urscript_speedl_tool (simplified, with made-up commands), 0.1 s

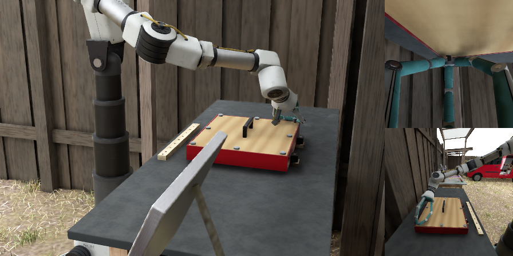R 365 443 1558, 42 57 71, -57 -44 69, 10, tips 0 -14 198, 12 10 201, -4 3 198. Base. Camera 521, 0 30 96, 100 0 0

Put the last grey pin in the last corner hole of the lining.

speedl(in_tool([0.000, 0.000, 0.000, 0.00, 0.00, 0.00]), a=5)
rq_move(240)
set_thumb([0.000, -0.022, 0.017])
set_index([0.019, -0.003, -0.012])
set_middle([0.000, 0.000, 0.000])
set_base([0.000, 0.000, 0.00])
